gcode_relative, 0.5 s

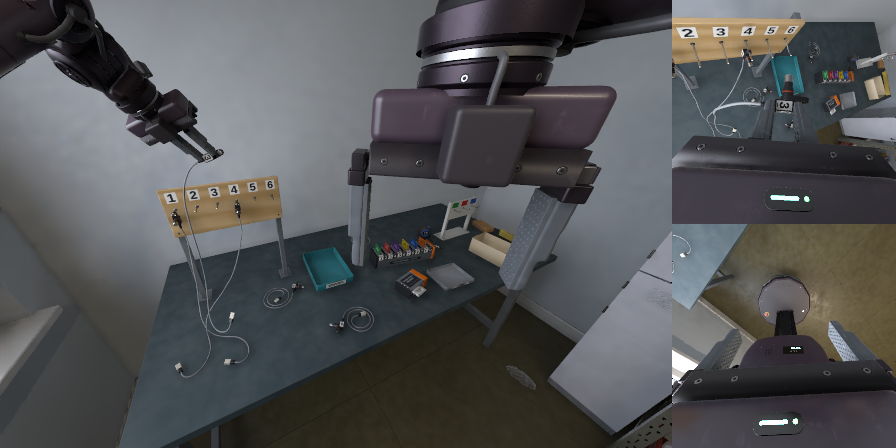R 308 -16 585, -1 -1 -100, 0 -100 1, 110. L 579 446 598, 64 -12 -76, 27 -89 37, 23. Base. Camera 143 25 700, 85 21 -48, 25 -97 0

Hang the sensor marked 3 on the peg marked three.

T1 G91 G1 X-0.1 Y-0.3 Z0.1
T2 G91 G1 X19.3 Y46.1 Z-103.6 A-7.8 B9.7 C13.6 S0.0
